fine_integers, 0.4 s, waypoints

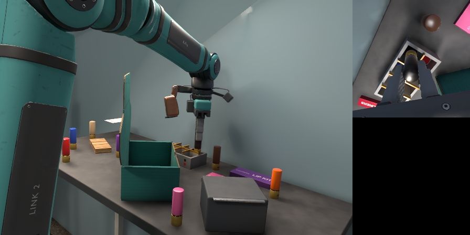R 706 124 97, -1 0 -100, -73 -68 0, 21. Base. Camera -28 -395 329, 75 63 -19, 65 -76 6
70580,12415,9652,-28788,12559,114,2143,0,0,0

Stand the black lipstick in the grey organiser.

70578,12437,7231,-28781,12552,108,1681,0,38,1
